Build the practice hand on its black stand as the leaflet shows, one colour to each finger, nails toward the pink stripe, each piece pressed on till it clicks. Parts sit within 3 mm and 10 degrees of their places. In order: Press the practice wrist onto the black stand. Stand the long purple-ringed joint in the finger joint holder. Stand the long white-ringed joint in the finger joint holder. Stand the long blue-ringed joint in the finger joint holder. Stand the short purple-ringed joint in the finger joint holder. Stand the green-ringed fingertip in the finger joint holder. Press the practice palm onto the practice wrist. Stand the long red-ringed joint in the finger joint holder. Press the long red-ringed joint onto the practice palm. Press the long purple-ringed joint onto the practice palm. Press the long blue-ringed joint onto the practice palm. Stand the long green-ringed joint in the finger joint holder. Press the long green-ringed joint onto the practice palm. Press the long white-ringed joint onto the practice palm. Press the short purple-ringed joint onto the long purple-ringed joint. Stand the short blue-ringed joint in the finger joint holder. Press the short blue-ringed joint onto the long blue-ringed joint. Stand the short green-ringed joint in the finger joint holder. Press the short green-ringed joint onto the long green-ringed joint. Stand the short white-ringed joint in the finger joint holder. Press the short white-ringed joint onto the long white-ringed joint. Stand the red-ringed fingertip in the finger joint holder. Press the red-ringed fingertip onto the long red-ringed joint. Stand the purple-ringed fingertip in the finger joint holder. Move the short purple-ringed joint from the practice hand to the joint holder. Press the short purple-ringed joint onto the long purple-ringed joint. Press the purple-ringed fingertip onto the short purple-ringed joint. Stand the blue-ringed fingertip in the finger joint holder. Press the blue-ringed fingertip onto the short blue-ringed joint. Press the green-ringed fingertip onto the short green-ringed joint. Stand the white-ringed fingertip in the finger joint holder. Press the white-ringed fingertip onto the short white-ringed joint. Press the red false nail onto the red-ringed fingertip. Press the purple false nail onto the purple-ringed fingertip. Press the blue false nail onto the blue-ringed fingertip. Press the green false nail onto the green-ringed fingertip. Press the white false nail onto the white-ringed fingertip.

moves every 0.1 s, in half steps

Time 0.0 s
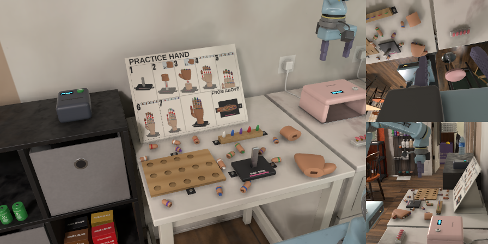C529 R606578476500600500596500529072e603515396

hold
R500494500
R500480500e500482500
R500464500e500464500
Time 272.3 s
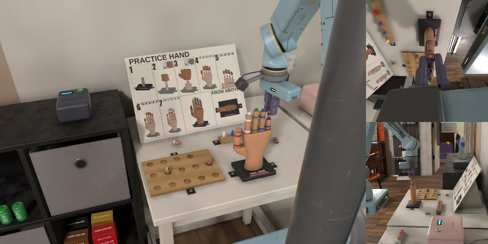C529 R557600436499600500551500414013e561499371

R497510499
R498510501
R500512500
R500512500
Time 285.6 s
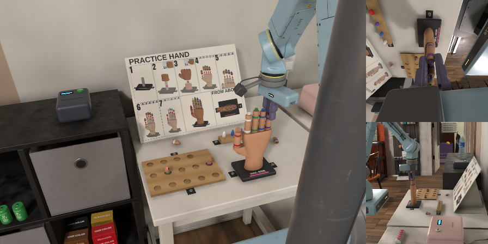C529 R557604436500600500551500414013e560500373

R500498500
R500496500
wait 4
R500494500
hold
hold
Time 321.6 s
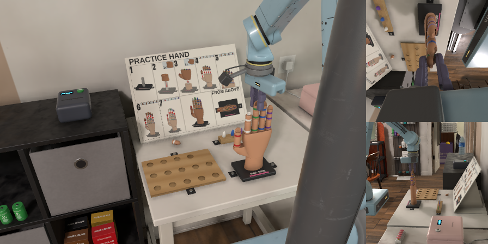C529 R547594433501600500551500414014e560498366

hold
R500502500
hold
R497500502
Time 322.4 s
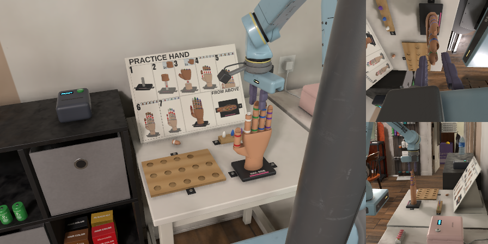C529 R546592434501600501551500414024e560498365

R489448505499486503500
R474460515502470506500
R460482523504454507500
R446496530508438509500
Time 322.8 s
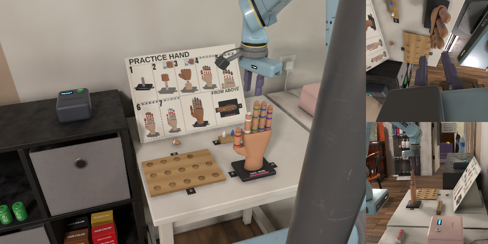C529 R542584436498600502564502424024e560498364

R436500534510428512500
R436502537512426511500
R434506538515424509500
R436520537517424508500
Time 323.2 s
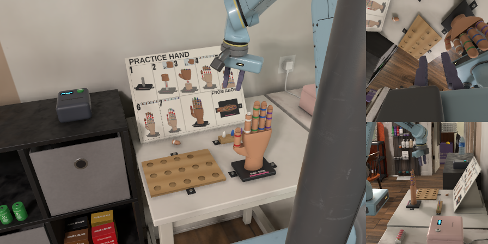C529 R527584444487599507596514475024e557499370

R434538538520424509500
R432564539522426507500
R433584536523426506500
R434596538525426505500
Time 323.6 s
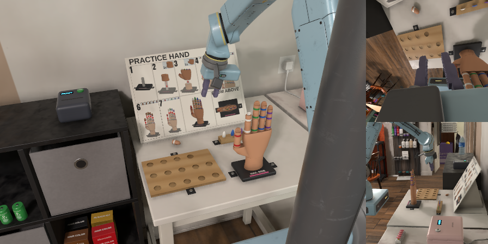C529 R512597452477597511593519532024e552505383

R437600539529428505500
R437600536531430504500
R439598535530432502500
R448598529525442502500
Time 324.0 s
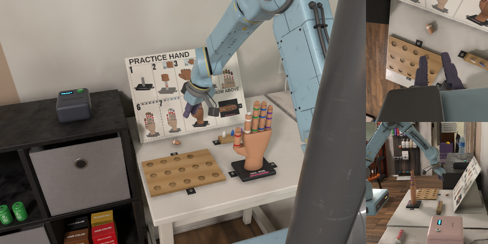C529 R498619460467593516561509579024e549516402

R459598525521456503500
R477586515516474502500
R489570505508488502500
R497544499
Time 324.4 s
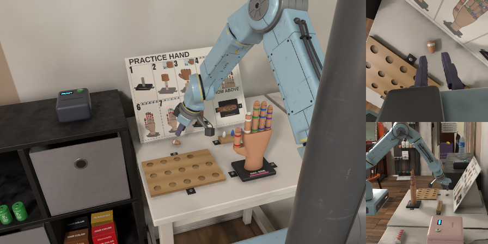C529 R492637464461591518541500591024e549528416

R500524500
hold
hold
hold
R498508501499502498500
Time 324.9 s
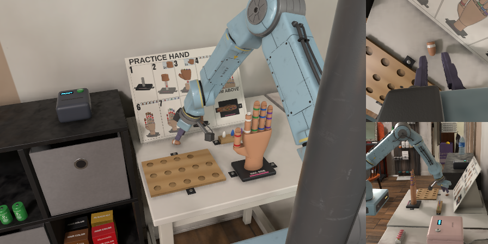C529 R492640464461590518542500591024e549530418

R497516502
R491526504499502498500
R487532506
R489528505
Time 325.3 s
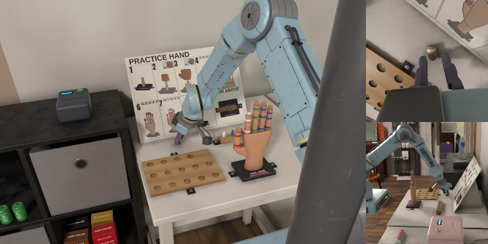C529 R491644464462591518543500590024e546534420

R493518504500500500485
hold
hold
R500500500
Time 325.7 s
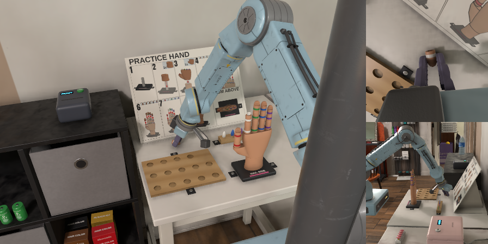C529 R490647465462591518543500590016e545536422

hold
hold
hold
R501490497
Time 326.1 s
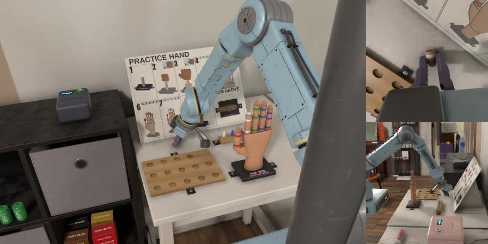C529 R489647465462591518543500590015e545536422

R500478493499500496500
R495470477498498482500
R490468459495494467500e415462429
R487476444493492457500e404474422
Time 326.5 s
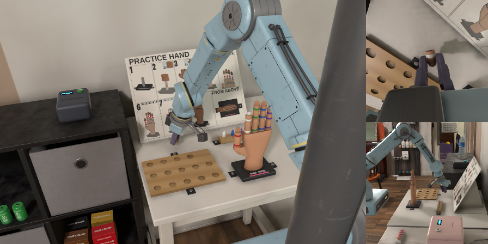C529 R488641459477596515540496592015e535530412

R488490438493492449500e406492432
R486498435491492446500e412506442
R486500428488490438500e406520444
R486500421485490433500
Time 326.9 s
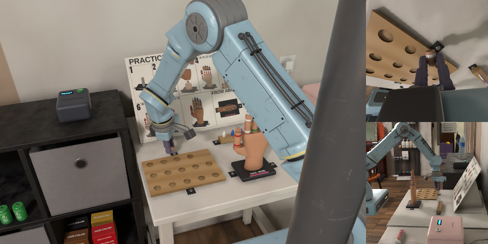C529 R486641444518598507530488595015e516530399

R483500415484490432500
R483502415482490433500e398560438
R483502415481490434500e392574425
R484500417480490437500e401582428
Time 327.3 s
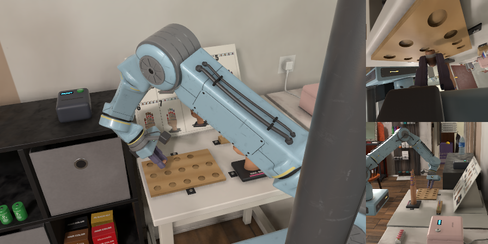C529 R483641426562579498517489598015e495542386

R484500417477492436500e413590432
R485502422478494440500
R486504431480496447500
R492502455486498464500
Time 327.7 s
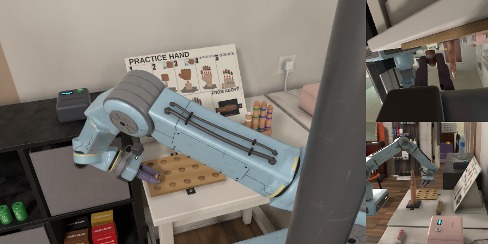C529 R480641411588547492509498600015e480559374

R496502476492500481500
hold
hold
R499500498499500498500
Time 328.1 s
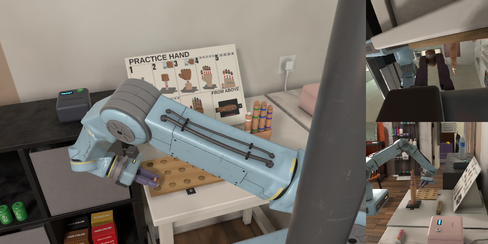C529 R480641409590542491510500600015e478563373

hold
R500502500
hold
hold
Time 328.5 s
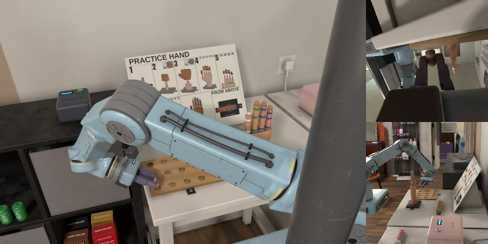C529 R480641409590542491510500600015e478564373

R503502501
R505504504502500499500
R505510504
R503514501
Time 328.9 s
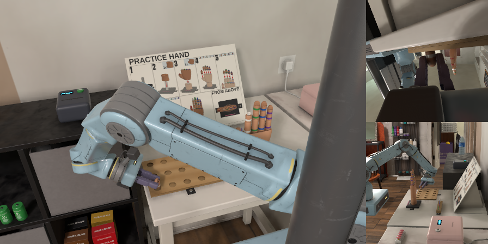C529 R480642409591541492510500600015e478564374

R500512500
R500510500
hold
hold
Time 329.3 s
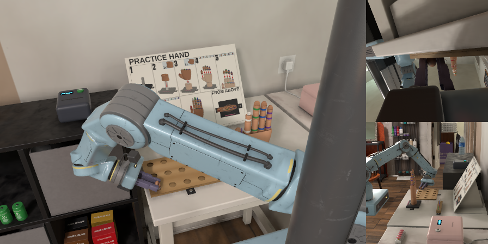C529 R480644409591541492510499600015e477566374

hold
R500500500500500500510
hold
hold
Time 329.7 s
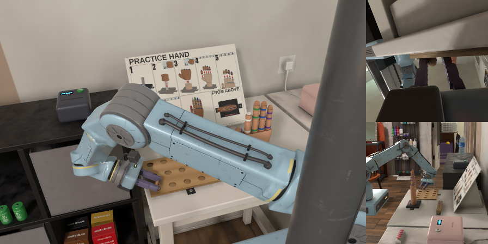C529 R480644409591541492510499600026e477566374

hold
hold
R499500496
R497494495
R495484496
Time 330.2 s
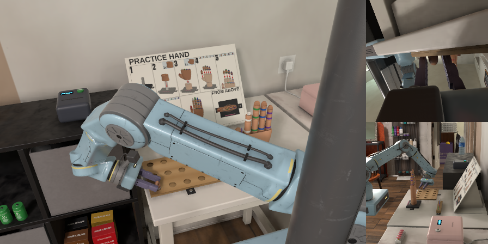C529 R480643408591541492510499600026e477565373

R493470500
R488456500
R489460502504502502500
R494478502508502505500
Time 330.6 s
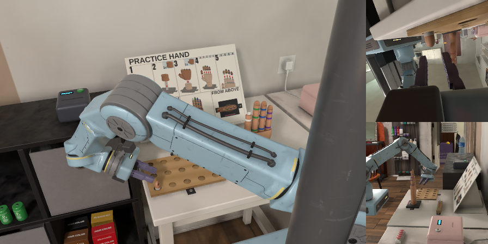C529 R478635409590543492510497599026e479561372

R497494499515508512500
R498498501530516524500
R499498503542524535500e520444480
R498500501546532542500
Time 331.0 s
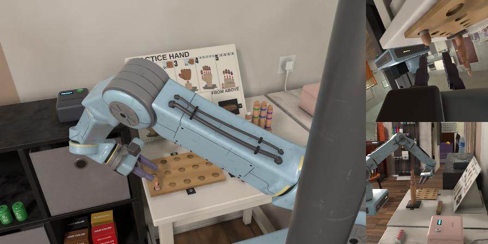C529 R478635409579561493526478594026e482553370

R497500502548540545500
R498498504547544546500
R498498504542548547500
R498500504536550548500
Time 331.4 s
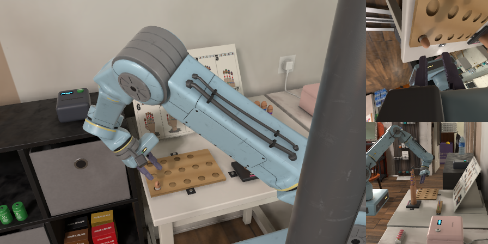C529 R477635410550586495565466568026e489538365

R498500504531552547500e536446479
R498498504526556547500
R498498504521556546500
R501498504516552542500
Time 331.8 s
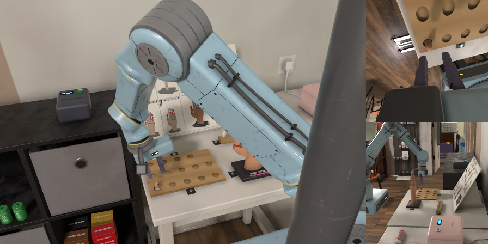C529 R477635410516599498595485529026e498527362

R498500504510542534500
R499500503505528526500
R498504501502514513500
R500512500
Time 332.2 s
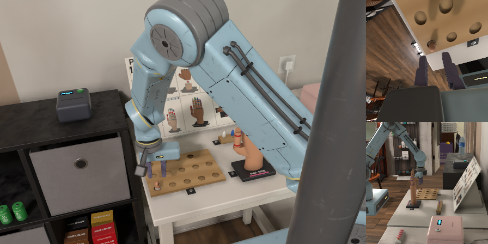C529 R477636411500600500599500510026e503522364

R500518500
R500518500
R499512498
hold
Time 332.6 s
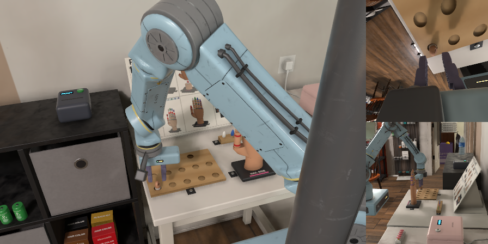C529 R477639411500600500599500510026e502524365

hold
hold
R503504501501502502500
R506510501501504502500
R506522501
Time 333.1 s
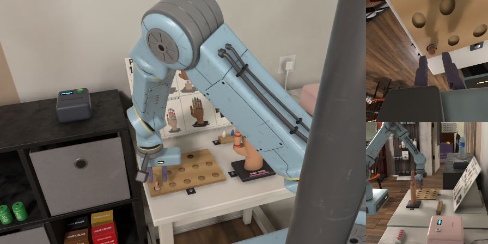C529 R477640411500600500600500509026e502524366

R504530502500502500500
R501526502
R500516500498500501483
hold
